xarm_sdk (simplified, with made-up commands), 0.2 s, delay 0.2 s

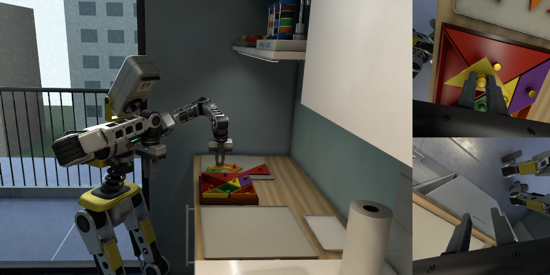R 321 -160 222, -1 0 -100, -99 13 1, 31. L 351 321 129, -6 12 -99, 85 53 1, 16. Base. Camera 1060 -1064 697, -48 84 -27, 87 50 2
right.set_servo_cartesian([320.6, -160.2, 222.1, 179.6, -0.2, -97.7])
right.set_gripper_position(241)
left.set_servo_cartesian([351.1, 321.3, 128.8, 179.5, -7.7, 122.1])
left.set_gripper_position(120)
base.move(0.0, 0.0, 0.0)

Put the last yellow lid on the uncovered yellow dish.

right.set_servo_cartesian([320.6, -160.4, 222.1, 179.6, -0.1, -97.7])
left.set_servo_cartesian([388.5, 224.3, 122.2, 179.8, -7.3, 121.8])
left.set_gripper_position(2)
